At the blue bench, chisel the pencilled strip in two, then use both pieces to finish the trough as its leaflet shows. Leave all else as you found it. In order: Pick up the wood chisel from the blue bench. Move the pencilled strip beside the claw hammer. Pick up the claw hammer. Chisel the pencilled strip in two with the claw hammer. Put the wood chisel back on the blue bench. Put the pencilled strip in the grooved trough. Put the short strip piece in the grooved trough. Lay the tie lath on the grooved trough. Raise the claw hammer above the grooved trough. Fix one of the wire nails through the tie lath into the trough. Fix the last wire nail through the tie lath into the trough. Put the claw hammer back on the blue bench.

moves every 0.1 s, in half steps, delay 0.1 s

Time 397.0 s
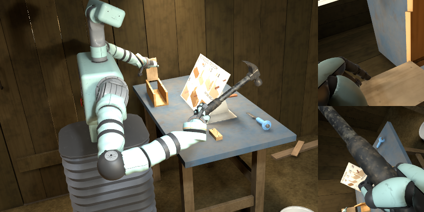C525 R518642564474468591564565541000t533556580i518529562m498529560e447647482 L467692828485552584402501482047t515501605i512421605m506462552e404630745

L497498500
L494498497
L496500499501496499500
L497500500501494499500
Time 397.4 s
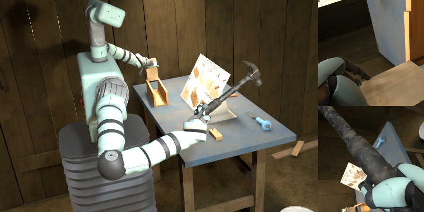C525 R518642564474468591564565541000t533556580i518529562m498529560e447647482 L467692828485552584402501482047t515501605i512421605m506462552e404630745

L501498499500494500500
L503498500500494500500t499479500
L500498500
L496500499
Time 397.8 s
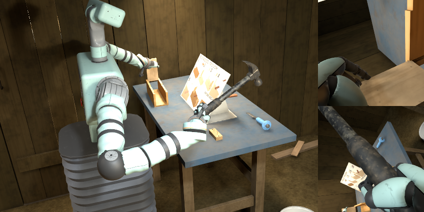C525 R518642564474468591564565541000t533556580i518529562m498529560e447647482 L468692828482552583402501478047t513501604i512421605m506462552e405631745

L496500499500502500500
L496500499500504500500
hold
hold
